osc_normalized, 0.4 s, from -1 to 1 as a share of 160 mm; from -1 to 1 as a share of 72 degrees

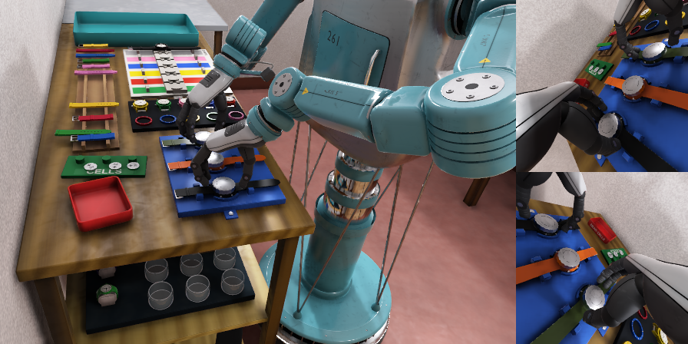R 397 -119 843, 0 0 -100, 99 13 0, 54, tips 15 12 124, 24 81 125, 6 81 125. L 434 55 842, 0 0 -100, -83 56 0, 55, tips 15 -12 124, 24 -81 126, 6 -82 125. Base. Camera 735 593 1297, -47 -67 -57, -86 51 11

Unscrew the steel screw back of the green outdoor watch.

[0.005, 0.002, 0.000, 0.003, 0.002, 0.284, -0.13, 0.000, 0.000, 0.000, 0.000, 0.000, 0.000, 0.000, 0.000, 0.000, -0.006, 0.004, -0.001, 0.001, -0.002, -0.415, -0.13, 0.000, 0.000, 0.000, 0.000, 0.000, 0.000, 0.000, 0.000, 0.000, 0.000, 0.000, 0.000]
